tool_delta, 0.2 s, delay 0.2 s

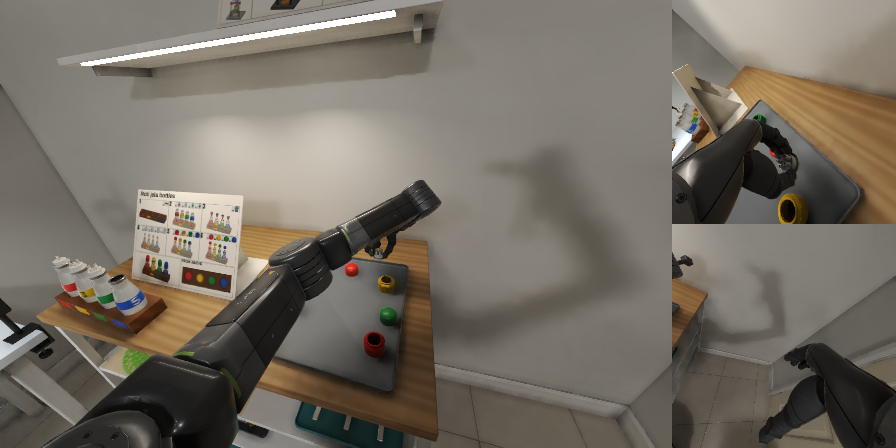R 373 102 111, 0 100 0, 64 0 77, 96, tips 15 -12 123, 21 106 124, 4 106 125, -13 107 122, -28 104 102. L 96 429 578, 0 100 1, 81 0 -59, 21, tips 15 -30 124, 24 -66 125, 6 -68 126, -10 -42 57, -22 -41 52. Base. Camera 510, -4 49 87, 100 7 0

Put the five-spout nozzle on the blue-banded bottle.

R500501500500500500500t500500500 L477508489499499537485t501490498i499504499m500509497r500499499l501501500 B500500500
